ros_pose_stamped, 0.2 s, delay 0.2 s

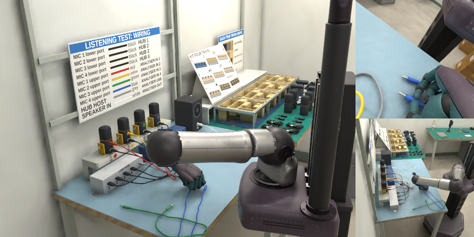R 346 -126 3, -3 -17 -99, -99 14 0, 0, tips 19 37 105, 19 54 108, 7 44 67, -9 40 59, -21 40 54. Base. Camera 62 1009 729, 26 -90 -35, -96 -27 -4
pose: {position: {x: 0.3457, y: -0.1262, z: 0.0030}, orientation: {x: 0.652, y: -0.754, z: 0.055, w: 0.064}}
gripper: {position: 0.0000}
thumb: {thumb_x: 0.0185, thumb_y: 0.0370, thumb_z: 0.1052}
index: {index_x: 0.0190, index_y: 0.0544, index_z: 0.1077}
middle: {middle_x: 0.0067, middle_y: 0.0440, middle_z: 0.0667}
ring: {ring_x: -0.0094, ring_y: 0.0396, ring_z: 0.0589}
little: {little_x: -0.0211, little_y: 0.0396, little_z: 0.0536}
base: {forward: 0.0000, left: 0.0000, turn_left: 0.000}

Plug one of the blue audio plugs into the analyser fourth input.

pose: {position: {x: 0.3450, y: -0.1270, z: 0.0315}, orientation: {x: 0.652, y: -0.754, z: 0.055, w: 0.065}}
thumb: {thumb_x: 0.0202, thumb_y: 0.0523, thumb_z: 0.0961}
index: {index_x: 0.0220, index_y: 0.0394, index_z: 0.0967}
middle: {middle_x: 0.0067, middle_y: 0.0440, middle_z: 0.0637}
ring: {ring_x: -0.0094, ring_y: 0.0406, ring_z: 0.0569}
little: {little_x: -0.0211, little_y: 0.0406, little_z: 0.0516}
